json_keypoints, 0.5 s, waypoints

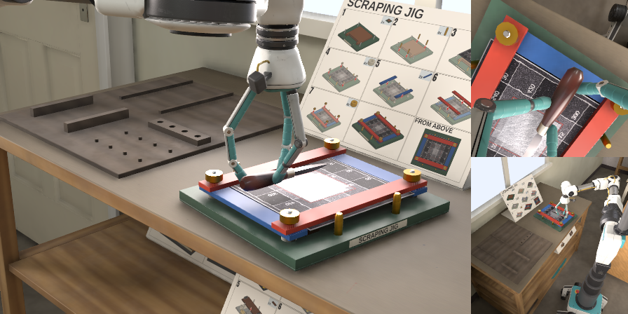R 396 -484 72, 0 0 -100, 35 94 0, 45, tips 0 -3 196, 36 23 199, -33 23 199. Base. Camera -529 -984 508, 80 49 -36, 52 -85 0
{"arm": {"points": [395.7, -484.1, 191.8, 385.0, -514.4, 71.8, 407.4, -453.9, 71.9], "thumb": [0.0, -3.0, 196.3], "index": [36.2, 23.5, 199.1], "middle": [-32.5, 23.0, 199.4]}, "base": [0.0, 0.0, 0.000]}

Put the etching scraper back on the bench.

{"arm": {"points": [364.8, -664.7, 210.0, 351.1, -693.6, 90.0, 378.2, -635.3, 90.0], "thumb": [0.0, 20.5, 184.8], "index": [30.8, 3.1, 196.3], "middle": [-31.9, 3.6, 197.5]}, "base": [0.0, 0.1, 0.000]}
